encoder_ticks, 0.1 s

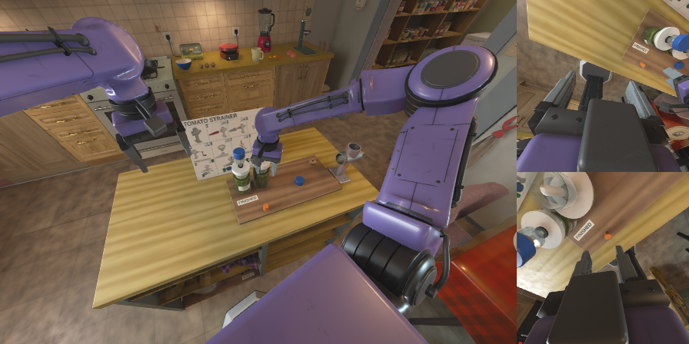R joints 152 44 18 115 -38 -71 99, 456 -295 236, 1 0 -100, -70 -71 0, 46. L joints 150 -5 41 73 14 -97 71, 489 -14 425, 0 0 -100, 0 -100 0, 94. Torso joints 826. Base. Camera 115 -42 719, 55 -35 -76, -54 -84 0
3777,2552,2251,3352,1613,1246,3169,46,3758,1986,2511,2880,2209,945,2850,94,826,0,0,2048

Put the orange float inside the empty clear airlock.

3705,2548,2229,3415,1481,1376,3213,46,3758,1987,2511,2881,2208,947,2850,94,826,0,0,2048
